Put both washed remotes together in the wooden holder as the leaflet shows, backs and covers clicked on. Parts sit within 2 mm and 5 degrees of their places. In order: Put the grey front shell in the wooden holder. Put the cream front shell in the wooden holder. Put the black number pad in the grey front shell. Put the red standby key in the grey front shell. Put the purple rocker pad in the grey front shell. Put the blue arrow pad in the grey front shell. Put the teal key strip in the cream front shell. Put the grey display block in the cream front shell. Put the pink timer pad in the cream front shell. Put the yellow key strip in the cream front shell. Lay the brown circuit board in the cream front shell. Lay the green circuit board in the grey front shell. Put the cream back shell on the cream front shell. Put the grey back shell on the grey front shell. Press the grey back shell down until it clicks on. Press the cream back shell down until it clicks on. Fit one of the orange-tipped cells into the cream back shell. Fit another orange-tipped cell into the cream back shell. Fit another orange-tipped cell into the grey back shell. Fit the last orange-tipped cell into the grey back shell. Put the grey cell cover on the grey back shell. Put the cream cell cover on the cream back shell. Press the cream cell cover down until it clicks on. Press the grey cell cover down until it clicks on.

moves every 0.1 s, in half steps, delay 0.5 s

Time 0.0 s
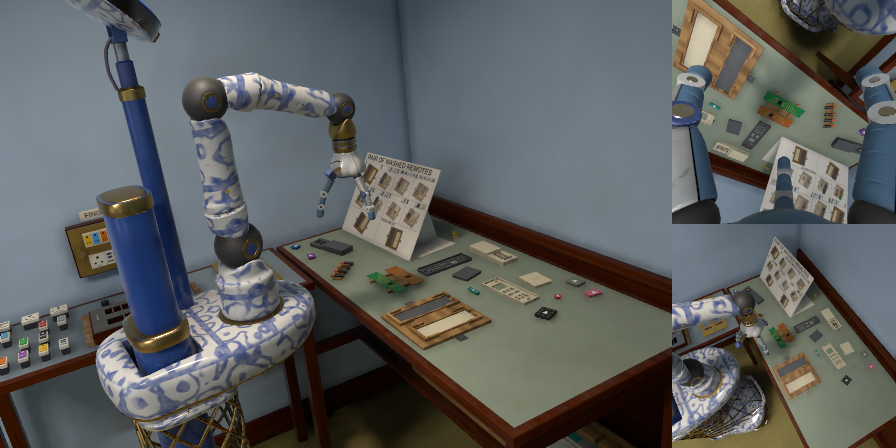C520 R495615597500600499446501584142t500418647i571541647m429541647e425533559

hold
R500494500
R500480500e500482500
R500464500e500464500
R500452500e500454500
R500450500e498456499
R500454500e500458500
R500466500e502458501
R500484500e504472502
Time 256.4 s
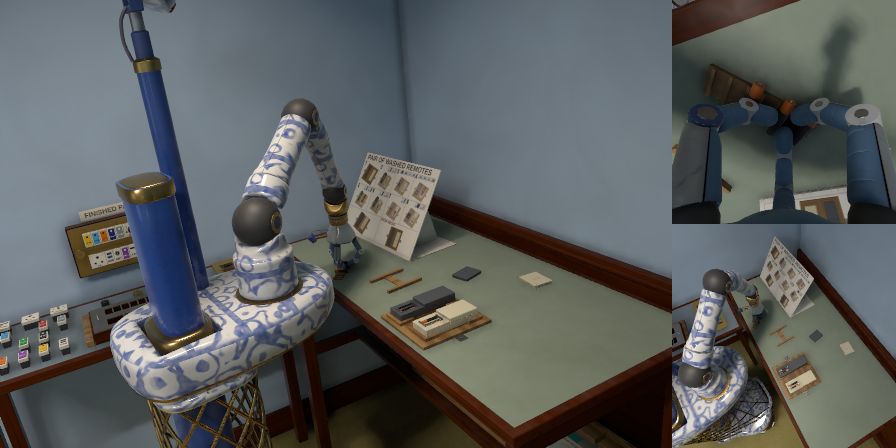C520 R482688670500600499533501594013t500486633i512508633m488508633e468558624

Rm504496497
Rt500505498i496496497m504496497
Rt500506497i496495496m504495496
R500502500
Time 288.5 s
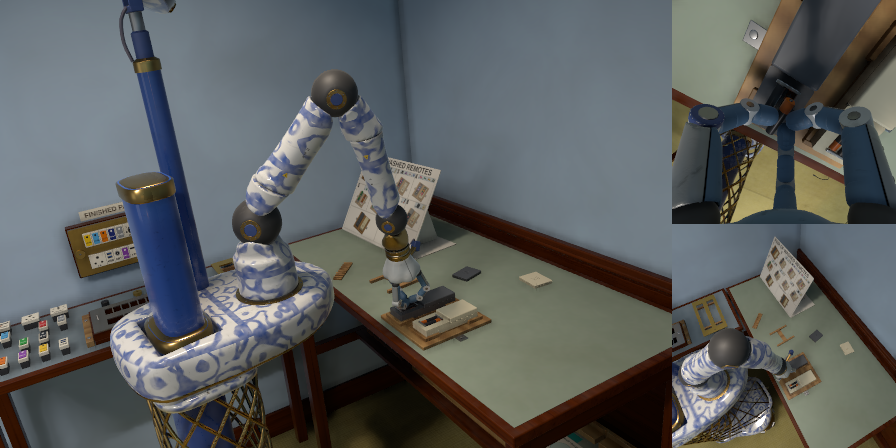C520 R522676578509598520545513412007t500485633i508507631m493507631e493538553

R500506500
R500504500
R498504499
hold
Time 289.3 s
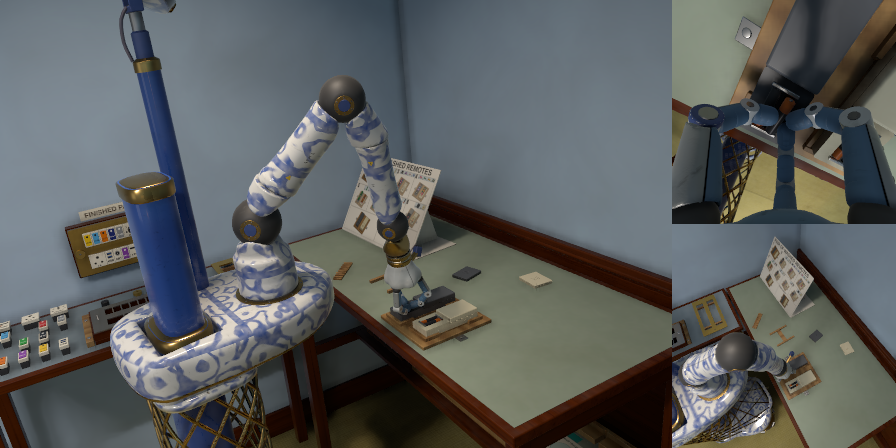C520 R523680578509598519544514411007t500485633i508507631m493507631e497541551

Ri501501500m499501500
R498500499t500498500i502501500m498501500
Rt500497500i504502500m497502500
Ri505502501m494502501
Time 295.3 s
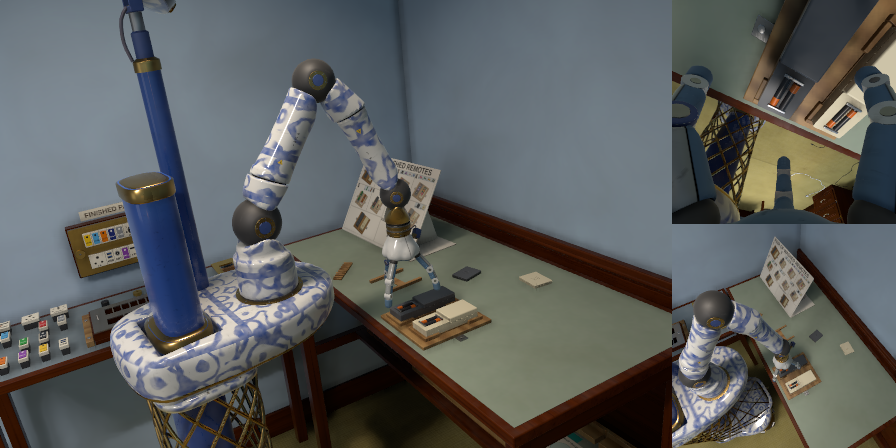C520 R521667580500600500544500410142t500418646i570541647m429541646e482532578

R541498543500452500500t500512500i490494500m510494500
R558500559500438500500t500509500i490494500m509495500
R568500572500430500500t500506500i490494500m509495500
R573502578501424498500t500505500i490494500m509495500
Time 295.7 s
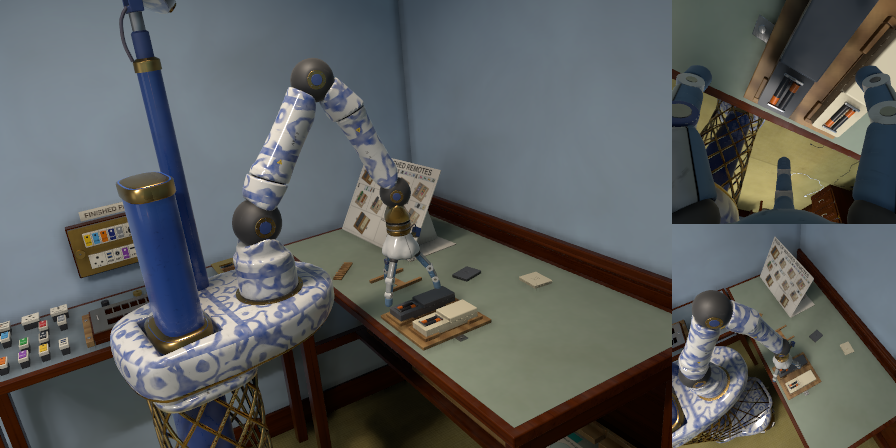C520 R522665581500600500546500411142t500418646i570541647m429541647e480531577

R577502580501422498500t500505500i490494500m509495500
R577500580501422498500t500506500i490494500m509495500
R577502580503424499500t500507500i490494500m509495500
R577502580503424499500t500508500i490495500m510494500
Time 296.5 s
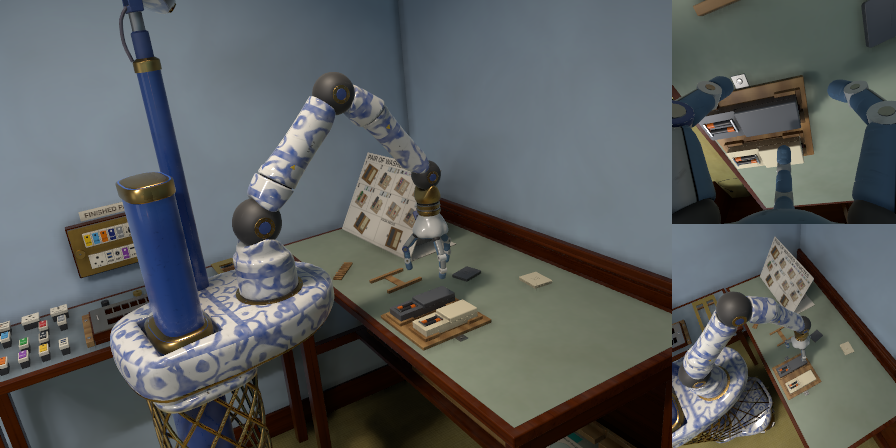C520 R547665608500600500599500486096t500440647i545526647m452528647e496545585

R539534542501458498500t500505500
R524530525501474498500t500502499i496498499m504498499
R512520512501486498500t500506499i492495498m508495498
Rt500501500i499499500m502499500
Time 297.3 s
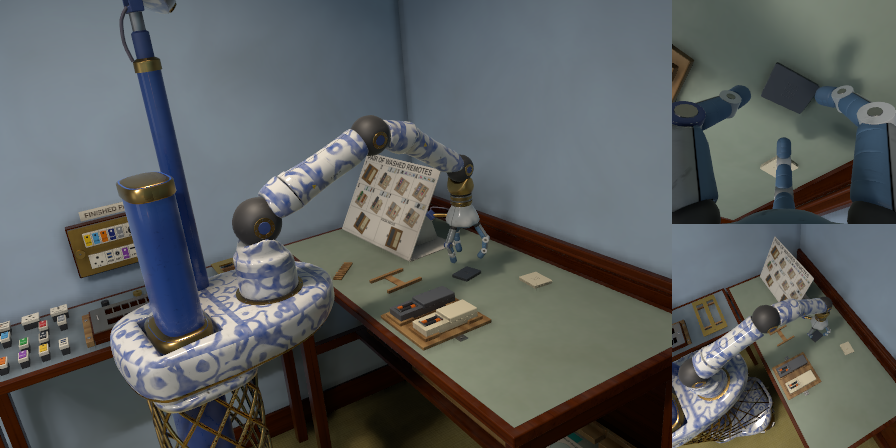C520 R571673632499600499577501564069t500455646i536521646m463521647e510572593

hold
R500512500
R502528501
R502546501
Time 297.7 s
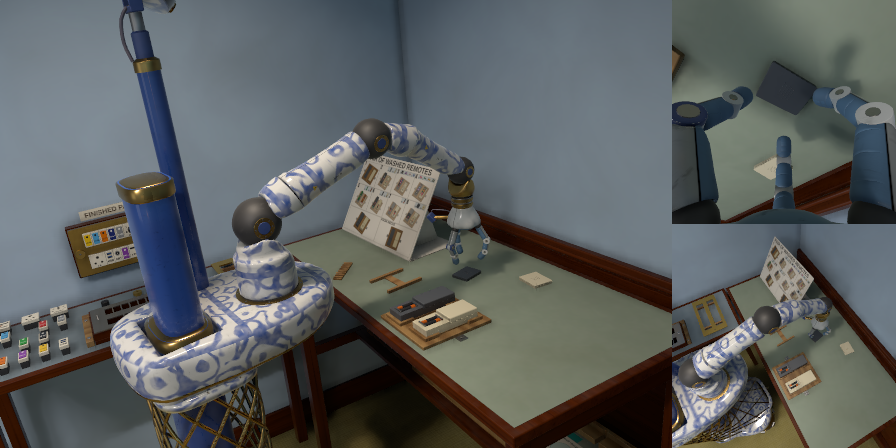C520 R571673633500600500576500565069t500457647i537521647m463521647e510572593

R504554502502502501500
R502546501
R500532500
R500514500
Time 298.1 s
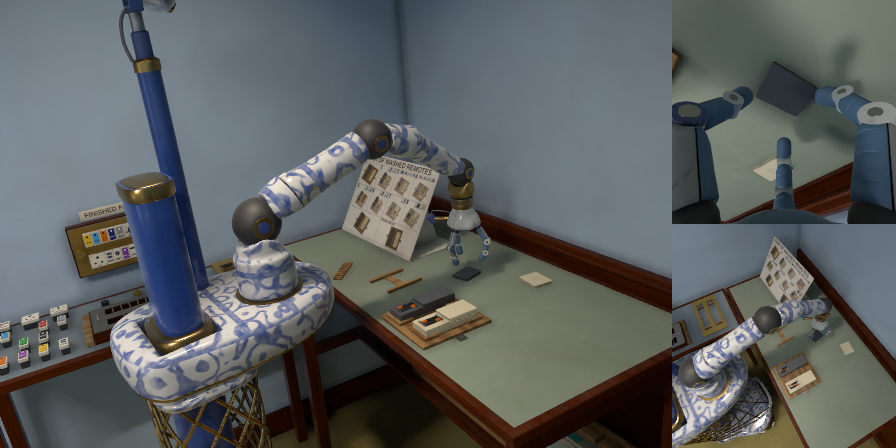C520 R571676633500600500576500565070t500457647i537522647m462522647e511573594

hold
hold
Rt500506500i495497500m505497500
Rt500512500i490494500m510494500
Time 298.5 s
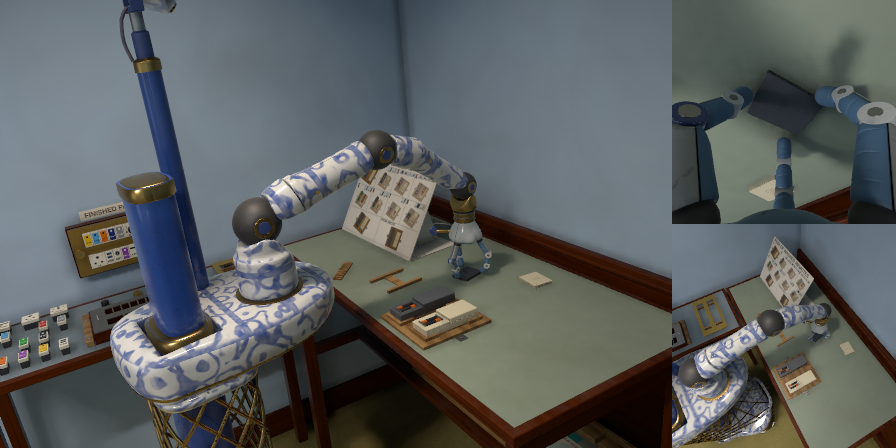C520 R571685633499600501577500564070t500457647i537522647m462522647e513580594

Rt500513500i489494500m510494500
Rt500507500i496498500m504498500
Rt500503498i495497498m505497498
Rt500505497i491494496m510495496
Rt500507497i489493496m511494496
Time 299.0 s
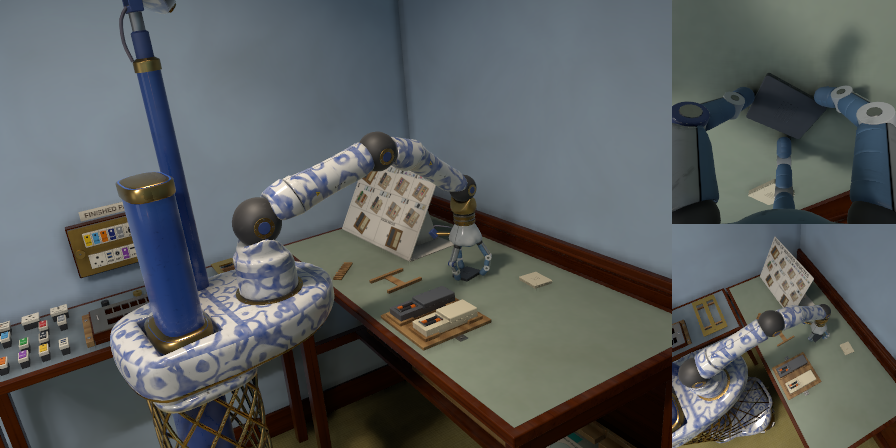C520 R571686633500600501577500564061t500462647i534520647m466520647e513580595

Ri490494497m510495497
Rt500504499i493498499m506498499
R500500500
Rt500505499i494497499m506497499
R500500500
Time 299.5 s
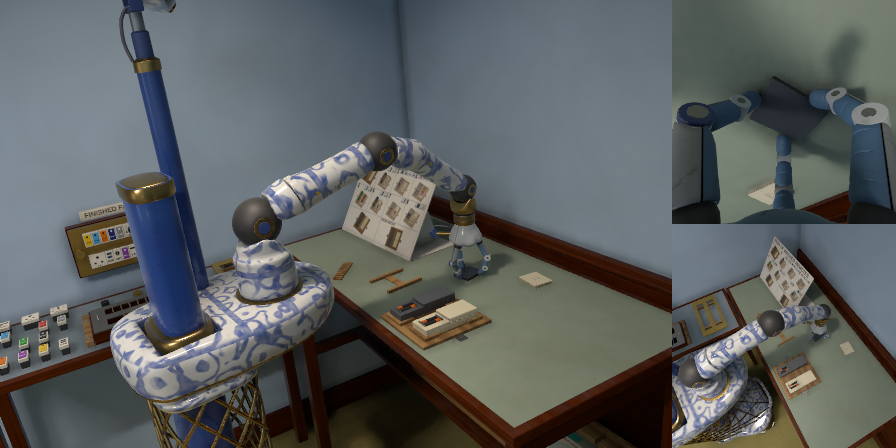C520 R571686633500600501577500564056t500465646i532518646m468518646e513580594

R500498500t500505499i493497499
R500498500t500505499m507497499
R500494500t500504499i492497498m508497498
R500488500t500504499i491496497m509496498
R500482500
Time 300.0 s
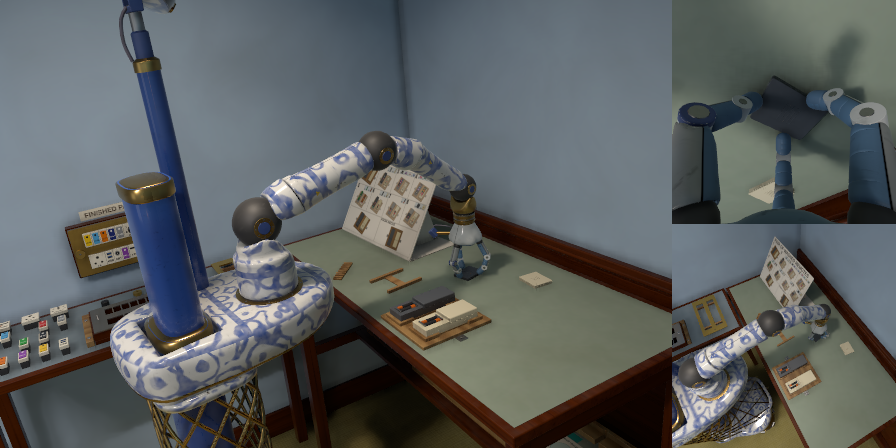C520 R571685633500600501577500564051t500468646i530516646m470517646e513580594

R500480500
R500484500
hold
hold
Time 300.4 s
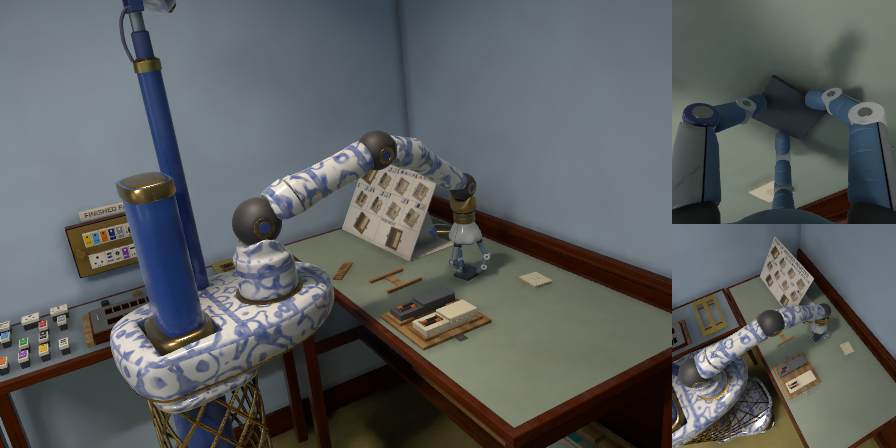C520 R571684633500600501577500564048t500472645i530515646m470515646e513579594

hold
R498486499
R495468496
R486444486500502500500
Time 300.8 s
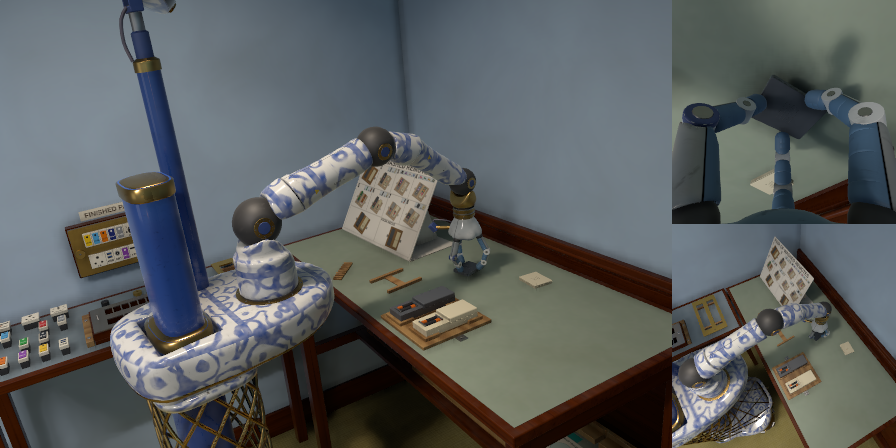C520 R571681633500600501577500564048t500471645i530515646m470515646e512577594

R473428471498504499500
R448438443498506499500
R422462417499510502500
R408482403499512502500
R405494400499510502500
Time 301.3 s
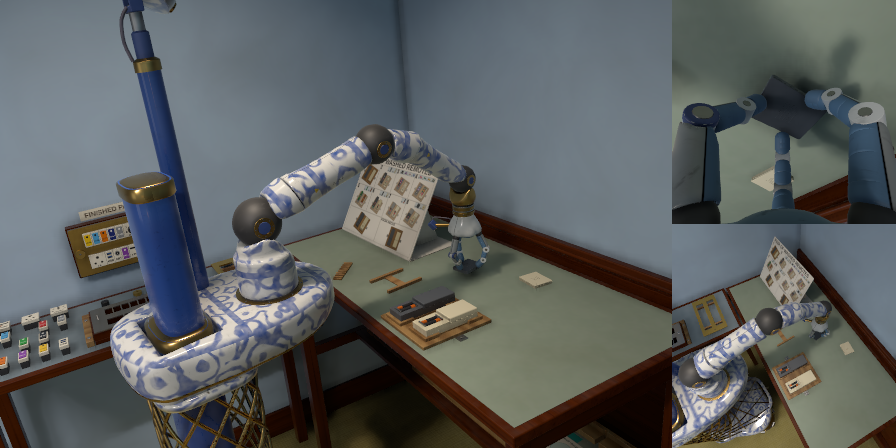C520 R571677632500600501577500564048t500471645i530515646m470515646e510571593

R404500399499510502500
R404500399498510504500
R405500400498510504500
R407504402498510504500
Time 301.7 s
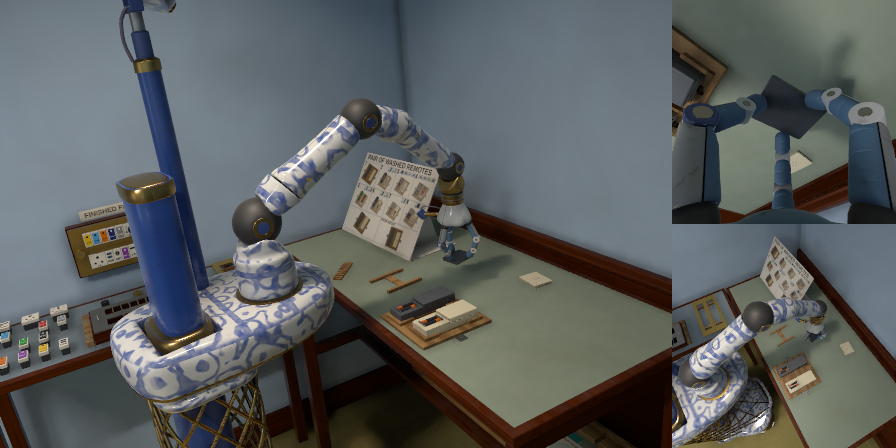C520 R559666619501600500580499560048t500471645i530515646m470515646e501551584

R417514413497510501500
R432524428497508501500
R457528454499506502500
R477524473499504502500
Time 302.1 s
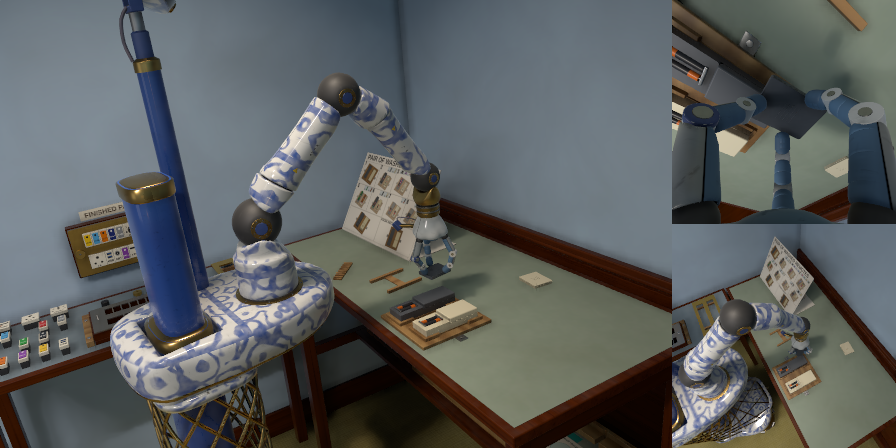C520 R539665598500600500584500554048t500471645i530515646m470515646e491537574

R489514489
R497504497
hold
hold
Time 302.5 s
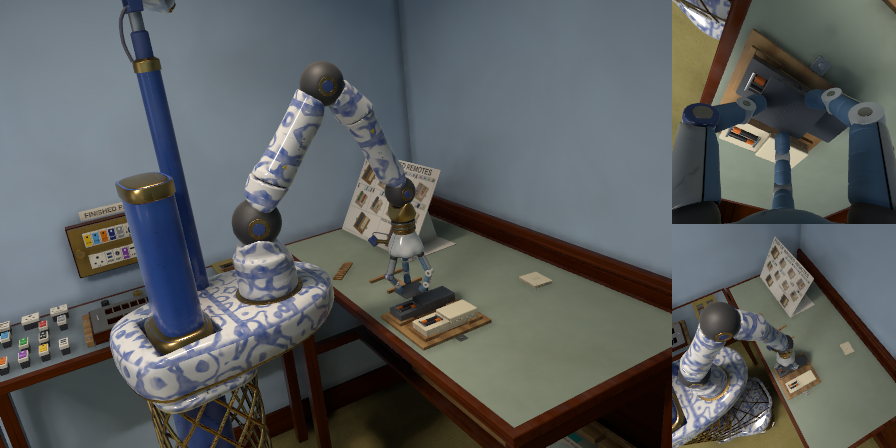C520 R523669582500600500587500549048t500471645i530515646m470515646e487534568

hold
R499504502
R499508502
R497508501
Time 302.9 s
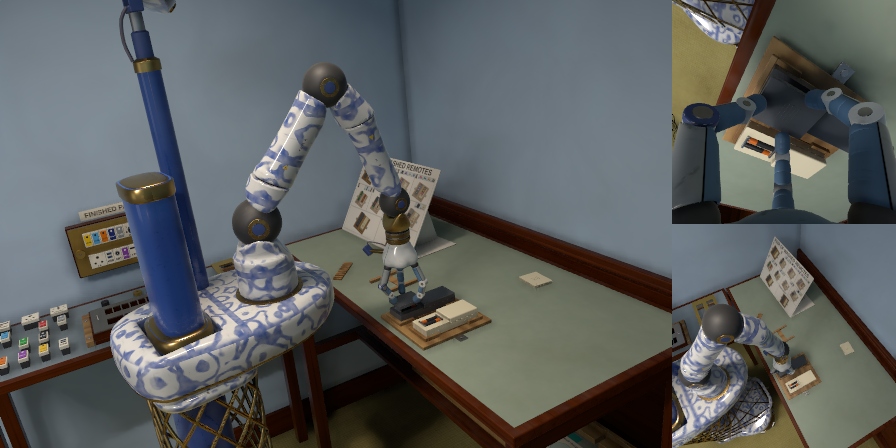C520 R521671579500600499588501548048t500471645i530515646m470515646e488534568

R497508501
R500510500
R502510501
R502508501
R502504501
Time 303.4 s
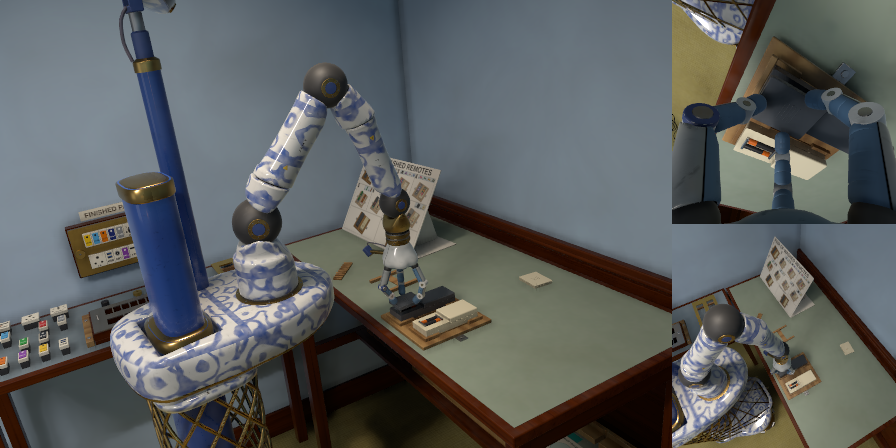C520 R520673580500600499588501548048t500471645i530515646m470515646e489535569

R503502499
R503502499
hold
R500502500
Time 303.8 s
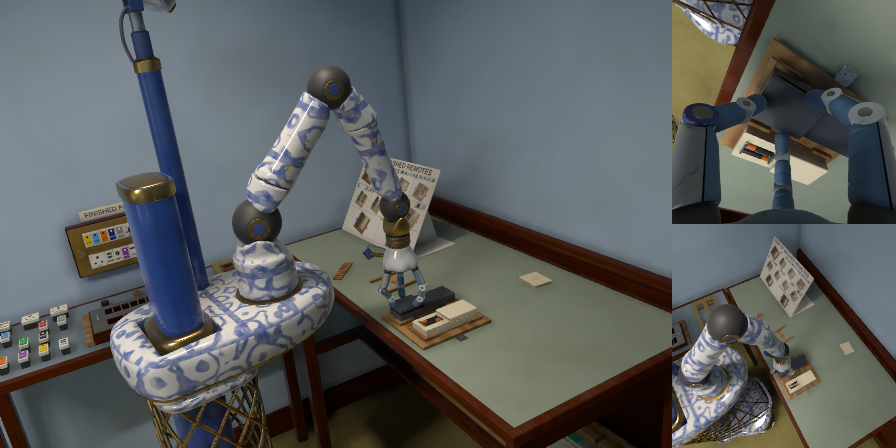C520 R520675580499600499588501548048t500471645i530515646m470515646e491536570

Rt500502499i492498498m508498498
Rt500498500i496500499m504500499
R500500500t500494501i500502500m500502500
Rt500493501i502503500m499503500
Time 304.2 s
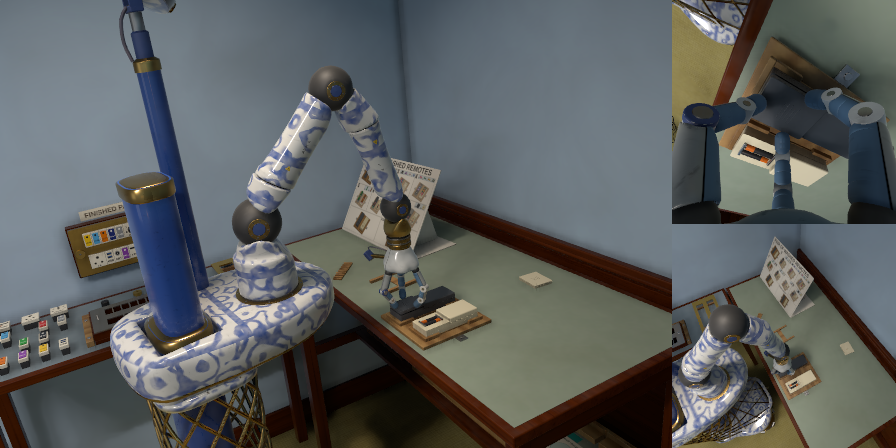C520 R521675580499600499588501548048t500471645i530515646m470515646e491537570

Ri502504500m499503500
Ri502503501m498503501
Rm499501501
hold
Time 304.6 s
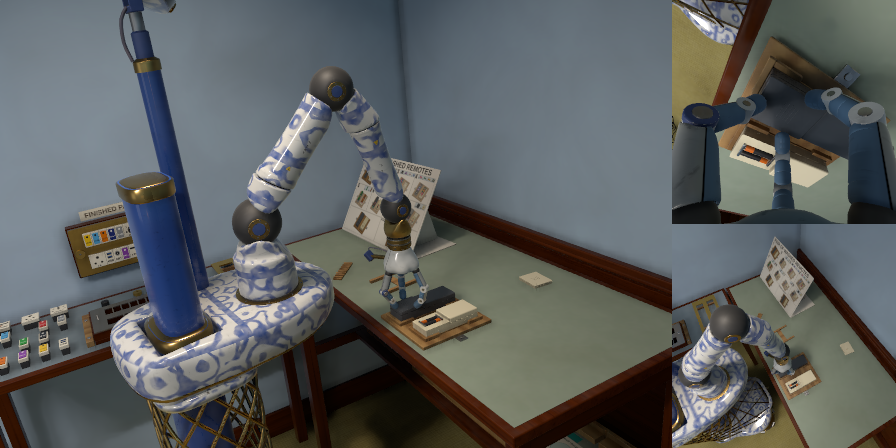C520 R521676580500600499588501548048t500471645i530515646m470515646e491537570

Ri499499500
hold
hold
R500492500
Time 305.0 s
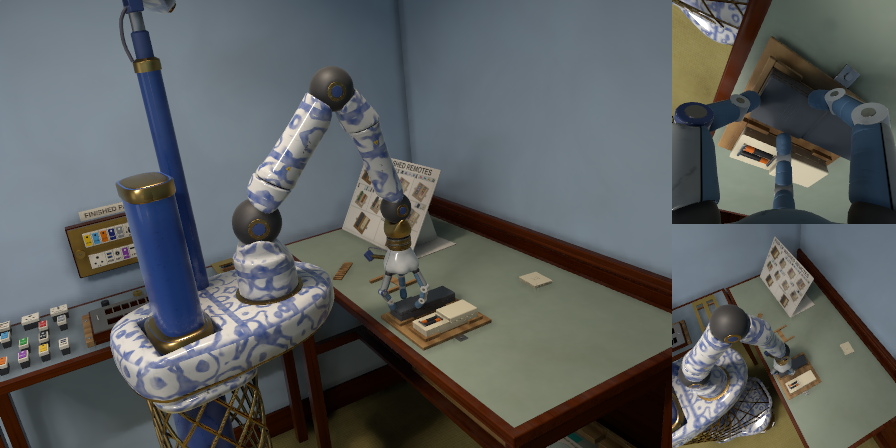C520 R521676580500600499588501548057t500464646i532519647m468518647e491537570

R500480500t500499501i500500499
R506466502500494500500t500493501i505503500m495503500
R516452504500486500500t500490500i508505500m492504499
R540454513500472500500
R570468519499458502500
R598484526499446502500t500499500
R615494531502438501500e562544482
